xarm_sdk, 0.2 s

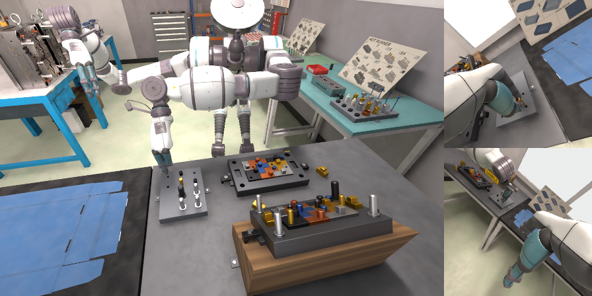R 480 -596 249, 1 0 -100, 90 44 1, 119, tips 21 -14 152, 30 130 154, 6 130 155. L 779 -269 82, 4 1 -100, -95 -30 -4, 0, tips 21 -45 153, 24 -72 155, 8 -53 82. Base. Camera 1270 -65 573, -77 -1 -64, 0 100 -1
right.set_servo_cartesian([479.8, -596.3, 249.4, 179.6, 0.4, 115.9])
right.set_gripper_position(850)
right.move_thumb(21.3, -13.6, 151.9)
right.move_index(29.9, 129.6, 153.6)
right.move_middle(5.8, 130.3, 154.5)
left.set_servo_cartesian([778.5, -268.8, 82.0, -177.4, -0.4, -72.8])
left.set_gripper_position(0)
left.move_thumb(21.3, -44.9, 152.9)
left.move_index(24.4, -71.9, 154.8)
left.move_middle(7.7, -52.6, 81.8)
base.move(0.0, 0.0, 0.0)

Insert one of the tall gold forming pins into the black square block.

right.move_thumb(21.2, -13.5, 151.9)
right.move_index(30.0, 129.5, 153.6)
left.set_servo_cartesian([778.8, -264.7, 84.1, -177.4, -0.4, -72.8])
left.move_thumb(23.2, -54.0, 150.4)
left.move_index(26.0, -62.3, 151.8)
left.move_middle(7.7, -52.6, 82.0)
base.move(0.0, 0.1, 0.0)
